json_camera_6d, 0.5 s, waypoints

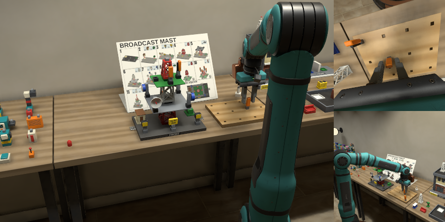R 338 -47 1432, 0 88 48, -96 13 -23, 31. Camera 707, 0 -88 -48
{"arm": {"position": [0.338, -0.047, 1.432], "rotation": [0.269, 0.461, -0.846, -0.963, 0.131, -0.234], "gripper": 0.031}}

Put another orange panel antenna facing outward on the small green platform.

{"arm": {"position": [0.338, -0.045, 1.432], "rotation": [0.268, 0.461, -0.846, -0.963, 0.131, -0.234], "gripper": 0.007}}
